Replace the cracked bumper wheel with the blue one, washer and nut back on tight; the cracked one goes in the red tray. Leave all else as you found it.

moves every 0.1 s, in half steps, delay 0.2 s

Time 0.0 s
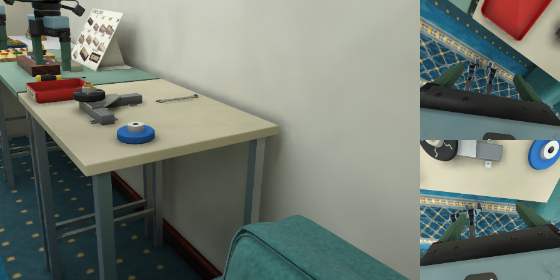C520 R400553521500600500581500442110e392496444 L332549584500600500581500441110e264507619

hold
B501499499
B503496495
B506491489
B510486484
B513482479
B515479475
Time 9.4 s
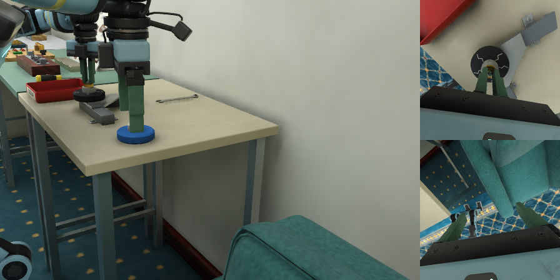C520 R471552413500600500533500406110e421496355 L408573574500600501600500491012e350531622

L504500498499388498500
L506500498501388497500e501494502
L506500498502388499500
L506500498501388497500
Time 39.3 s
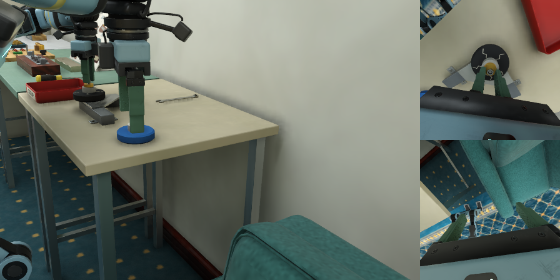C520 R472553413500600500533500406110e421496355 L409572574500600500529500596020e350530622

L500500500500616500500
L500500500500616500500e502498499
L500500500500616500500
L500500500498614501500
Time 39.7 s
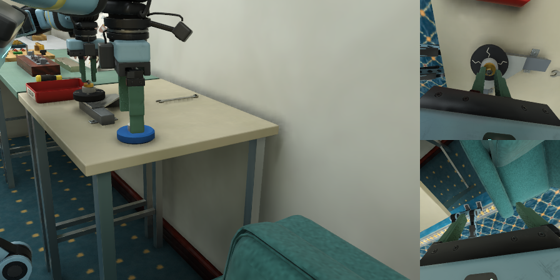C520 R472553413500600500533500406110e421496355 L409572574500600500592500538020e350531622

L500502500498614501500
L500500500500614500500e502498499
L500500500500616500500
L500500500500616500500
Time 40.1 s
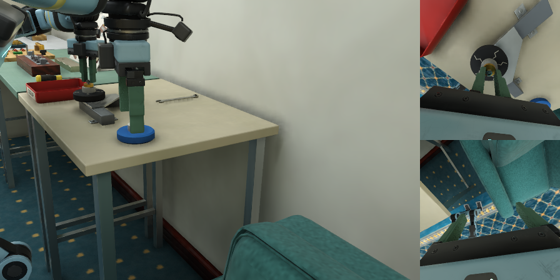C520 R472553413500600500533500406110e421496355 L409572574500600500589500455020e350531622

L500500500500616500500
L500500500500616500500
L500500500500606500500e502498499
L500500500500566500500
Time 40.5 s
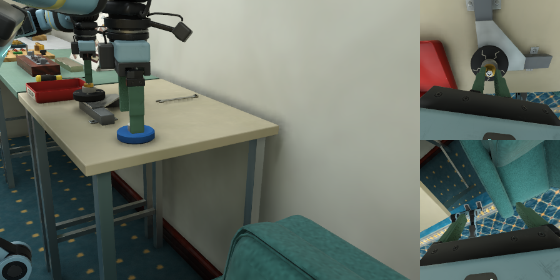C520 R472553413500600500533500406110e421495355 L409572574500600500522500402020e350532622

L500500500500524500500
L500500500500504500500
hold
L500500500500500500480
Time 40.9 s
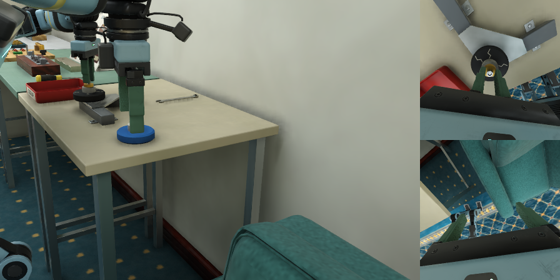C520 R471553413500600500533500406110e421496355 L409572574500600500482500402020e350532622

hold
hold
hold
L500500500500492500500
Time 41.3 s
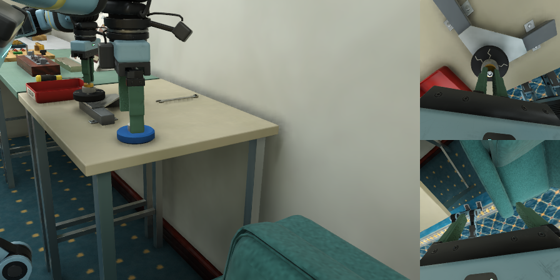C520 R472553413500600500533500406110e421496355 L409572574500600500481500402012e350532622

L500500500500452500500
L500500500500408500500
L500500500500390500500
L500500500500384500500e496494502
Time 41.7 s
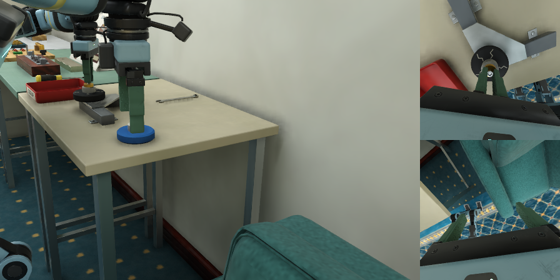C520 R472553413500600500533500406110e421496355 L409572574500600500506500400012e350532622

L499500498500384500500
L499500498500384500500
L501500497500384500500
L501500497500386500500e500492500
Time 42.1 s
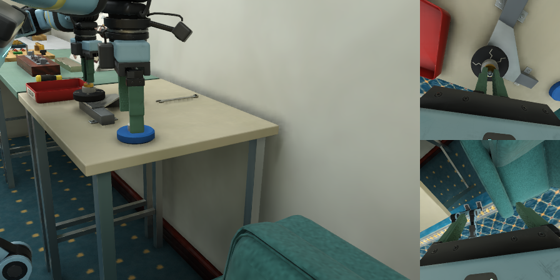C520 R471553413500600500533500406110e421496355 L409572574500600500581500441012e350531622

L503500497500386500500
L503500497500386500500
L503500497499384498500
L505500496501384497500
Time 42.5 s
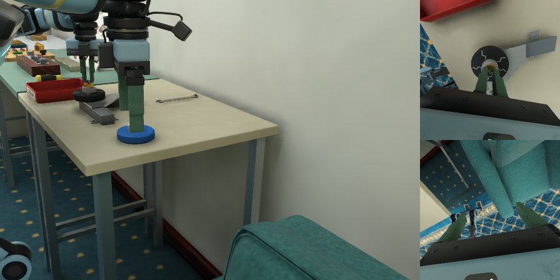C520 R471552413500600500533500406110e421495355 L408572575500600500597500523012e350530622

L506500498502386499500e503492501
L506500498499386498500
L507500497501384497500
L508500499501384497500
